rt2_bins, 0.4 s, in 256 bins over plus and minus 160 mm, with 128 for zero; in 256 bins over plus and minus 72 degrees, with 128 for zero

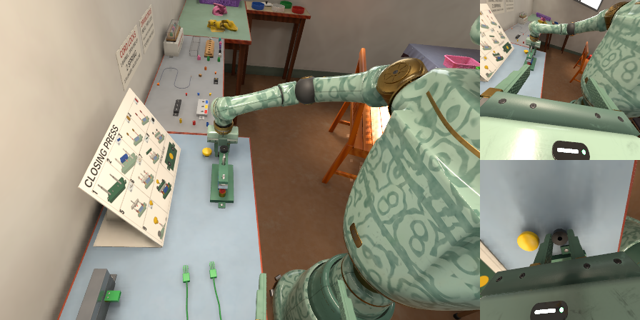R 477 -439 22, 0 0 -100, -100 0 0, 29. L 359 171 314, -14 -97 -18, -99 12 10, 110. Base. Camera 503 326 738, -10 -71 -70, -99 4 10

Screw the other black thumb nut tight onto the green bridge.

0 128 129 155 128 128 131 202 128 128 128 128 128 128 0 128 128 128
